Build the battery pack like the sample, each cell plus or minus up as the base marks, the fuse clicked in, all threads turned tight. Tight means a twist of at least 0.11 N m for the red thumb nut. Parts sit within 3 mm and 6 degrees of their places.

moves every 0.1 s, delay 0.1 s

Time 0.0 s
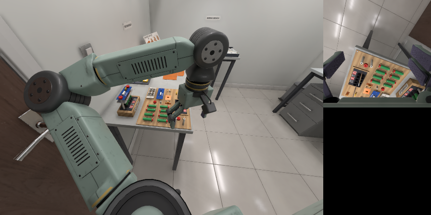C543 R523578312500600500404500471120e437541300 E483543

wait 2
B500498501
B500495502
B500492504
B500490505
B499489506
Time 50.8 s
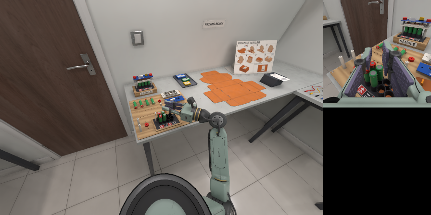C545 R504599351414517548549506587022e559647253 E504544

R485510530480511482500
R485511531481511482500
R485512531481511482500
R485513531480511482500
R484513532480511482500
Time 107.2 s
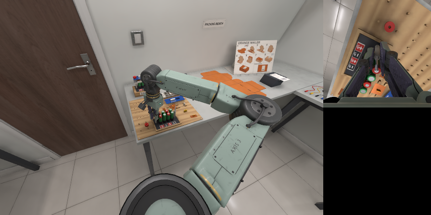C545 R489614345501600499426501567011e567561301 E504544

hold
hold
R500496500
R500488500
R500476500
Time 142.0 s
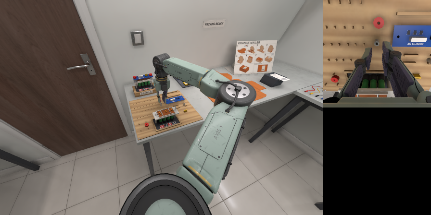C545 R498616383500600500593500536021e554556312 E504544

R499502503
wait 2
R500500500
hold
R500504500
R500511501
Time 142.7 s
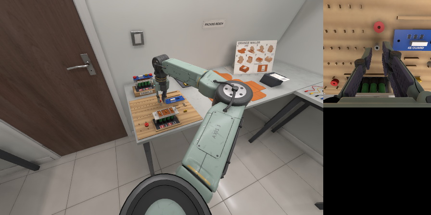C545 R497616384500600500593500536021e553556313 E504544

R500515501
R499515500
R500511500
R500507500
hold
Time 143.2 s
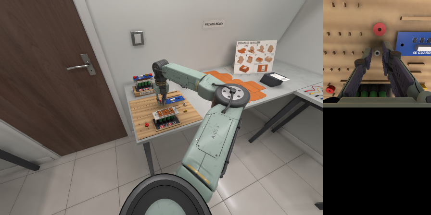C545 R497623384500600500593500536021e554559313 E504544

R500501500
R500500500499500500479
hold
hold
hold
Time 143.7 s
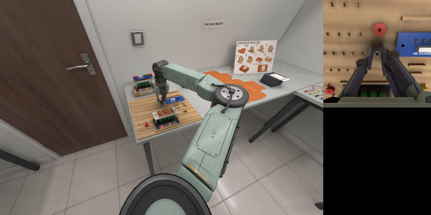C545 R497623384500600499593500536013e553560314 E504544

hold
hold
R500499500
R502493498
R505485494
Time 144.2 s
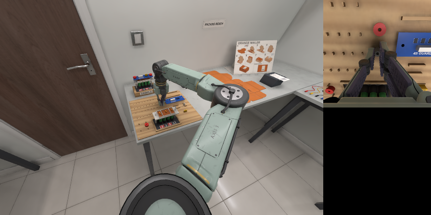C545 R497623384500600499593500536009e553560314 E504544

R512476484
R519471475
R523467469
R525465466
R525464465
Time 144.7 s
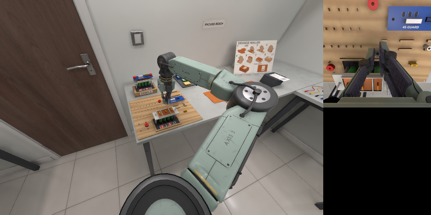C545 R506609373500600500593500536009e561552304 E504544

R525465466
R522469470
R519474474
R512488483
R507500491
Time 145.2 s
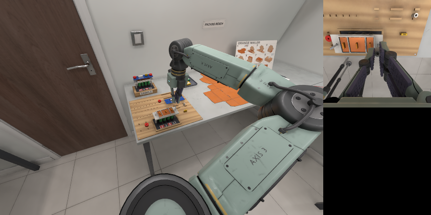C545 R518593357500600500593500536009e572544285 E504544

R503506497
R501505499
hold
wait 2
R500501501
R500502501
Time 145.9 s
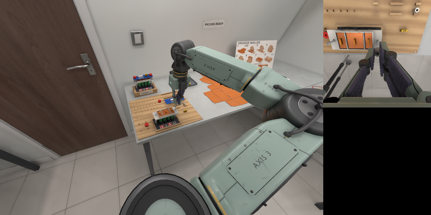C545 R519594356500600499593500536009e573544285 E504544

R499504501
R499505501501500500500
R499506501
R499505501
R499505502
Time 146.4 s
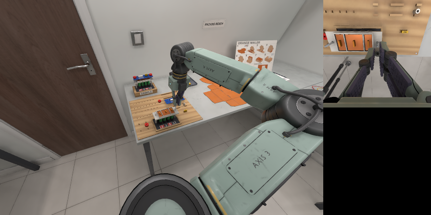C545 R518597356500600500593500536009e573545285 E504544

R500506502
R500506501
R500506500
R500505500
R500504500
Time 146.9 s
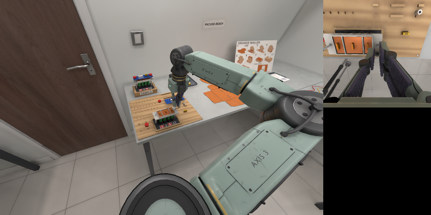C545 R518600357500600500593500536009e573547286 E504544

R500503500
hold
hold
hold
R500506500
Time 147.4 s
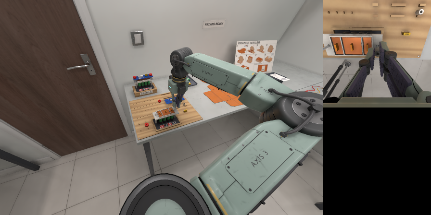C545 R518601357500600500593500536009e573547286 E504544

R500512500
R499513500
R500511500
R500507500
R500504500
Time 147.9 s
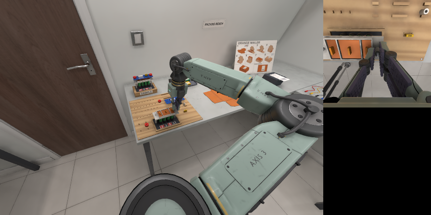C545 R518606357500600500593500536009e574549286 E504544

hold
hold
hold
R500500500500500501510
R500500500500500501506
R500500500500500500500
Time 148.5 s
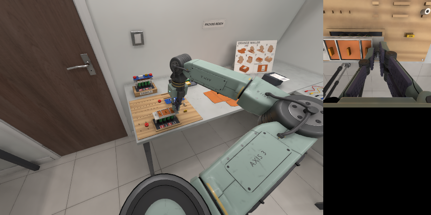C545 R518607357499600500593501536014e574550286 E504544

hold
R500496500
R500489500
R501479501
R502469503
